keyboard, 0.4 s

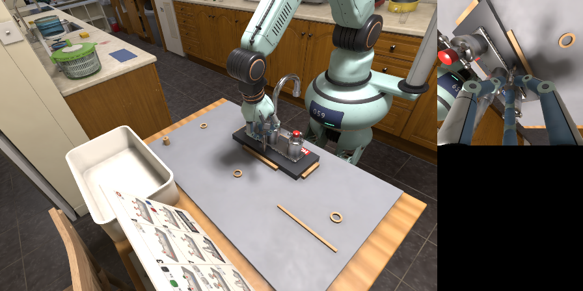R 86 488 600, 19 97 16, -92 12 36, 18, tips 0 -17 146, 14 8 146, -16 9 146. Base. Camera 1472, -8 66 75, 99 12 0

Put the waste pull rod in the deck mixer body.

> a24 r33 s21 z3 thumb 0 -1 0 index 1 1 0
